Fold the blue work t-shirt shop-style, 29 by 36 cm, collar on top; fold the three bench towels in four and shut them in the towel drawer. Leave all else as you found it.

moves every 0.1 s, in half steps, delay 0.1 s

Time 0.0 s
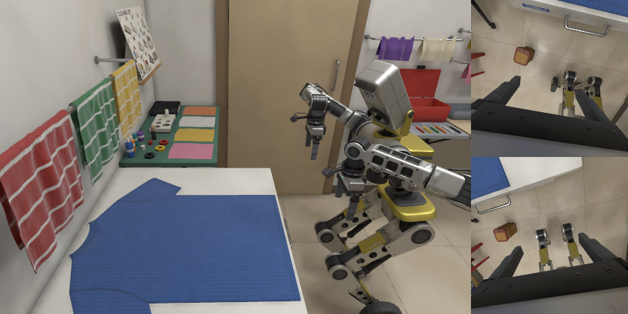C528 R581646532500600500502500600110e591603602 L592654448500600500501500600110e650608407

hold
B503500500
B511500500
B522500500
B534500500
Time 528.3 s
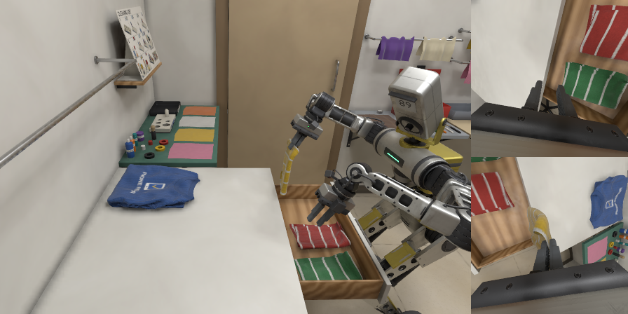C528 R557635516454589498411454497004e596611583 L566663440450587499587550503029e646626392

R501498498
hold
hold
hold
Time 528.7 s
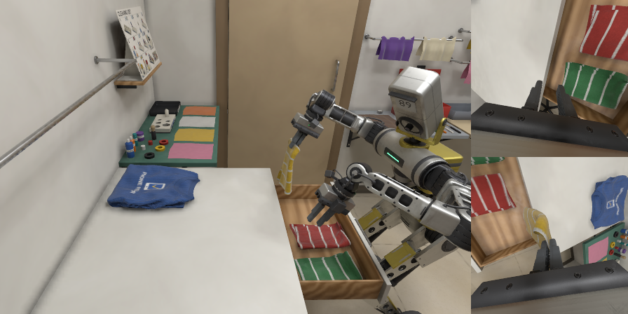C528 R558634516455589498411455497004e596611582 L566663440450587499587550503029e646626392

hold
hold
hold
hold
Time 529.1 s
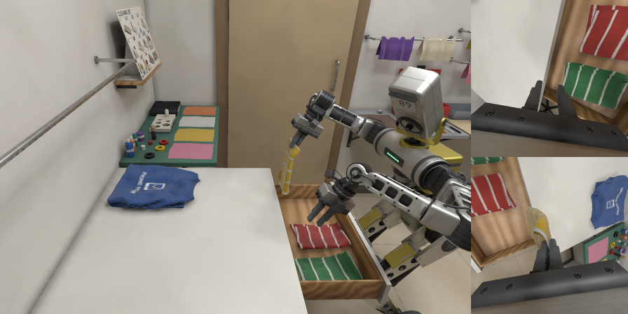C528 R558634516455589498411455497004e596611582 L566663440450587499587550503029e646626392

hold
hold
hold
hold
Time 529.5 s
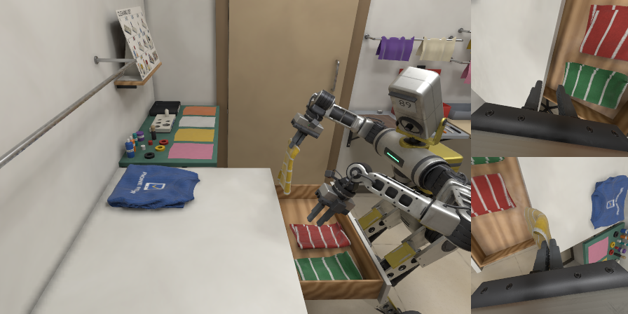C528 R558634516455589498411455497004e596611582 L566663440450587499587550503029e646626392

hold
hold
hold
hold
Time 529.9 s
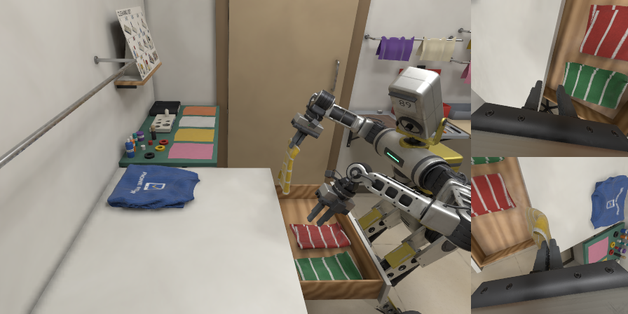C528 R558634516455589498411455497004e596611582 L566663440450587499587550503029e646626392

hold
R500500500493514500500e506486502
R500500500486530500500e511478505
R500498500478544499500
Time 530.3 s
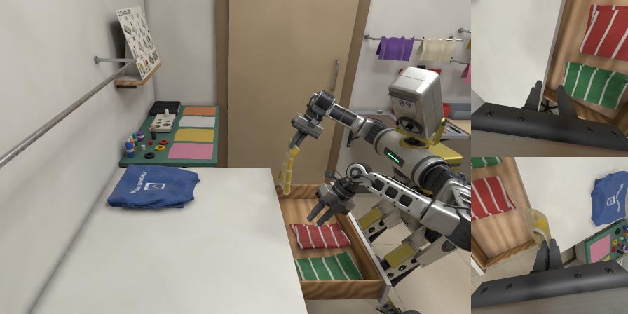C528 R557634516455589498411455505004e596610583 L566663440450587499587550503029e646626392

R500500500472554498500
R500500500465566497500
R500500500460578498500e500498500
R500500500457586499500
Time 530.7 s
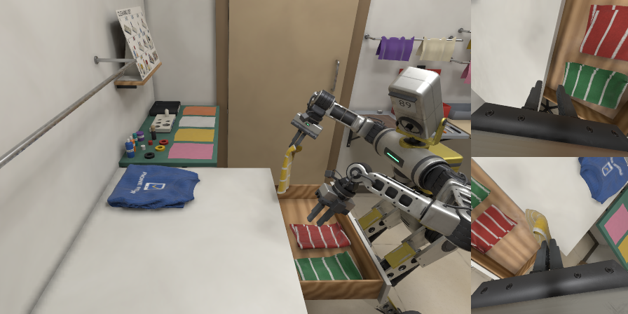C528 R557634516455589498423462552004e597609583 L566663440450587499587550503029e646626392

R500500500455590498500
R500500500455590498500
R500498500454592499500e502498501
R500500500452592498500
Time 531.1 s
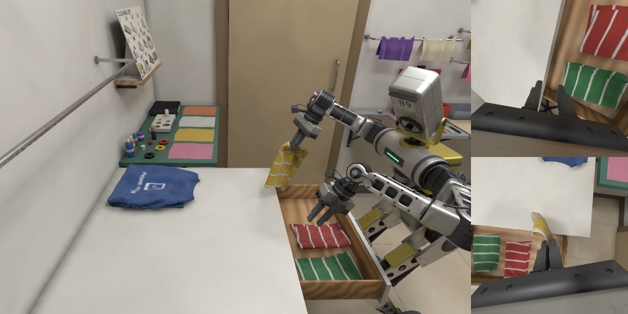C528 R557634516455589499475489596004e597609583 L566663440450587499587550503029e646626392

R500500500452592498500
R500500500452592498500
R500500500454590499500e500500500
R500500500455590498500
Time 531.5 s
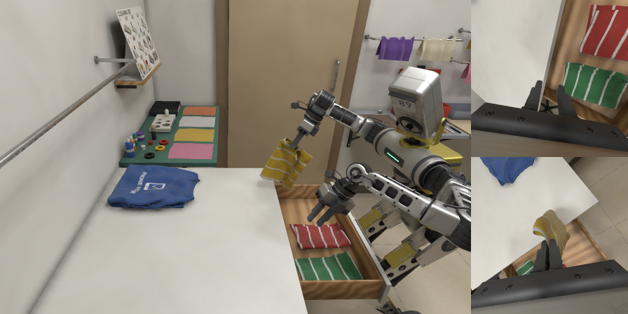C528 R558634516455589498542523588004e597610583 L566663440450587499587550503029e646626392

R500500500455590498500
R500500500457584499500
R500500500461574500500e500500503
R500500500468560500500
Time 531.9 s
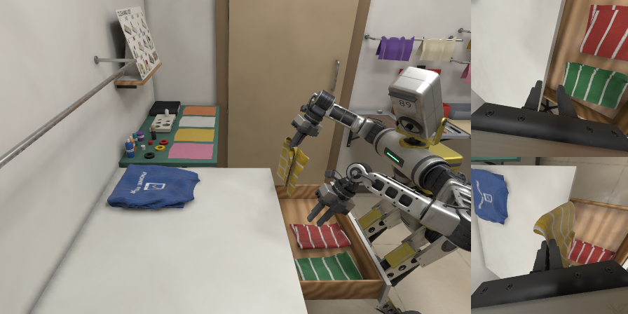C528 R557634516455589498583543535004e596610582 L566663440450587499587550503029e646626392

R500500500477548498500
R500500500487528498500
hold
hold
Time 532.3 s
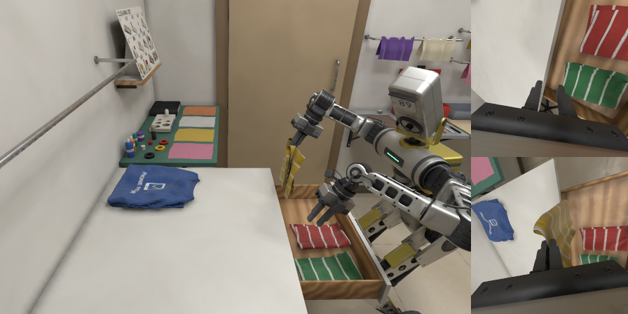C528 R557634516455589498589545503004e596610582 L566663440450587499587550503029e646626392

hold
hold
hold
hold
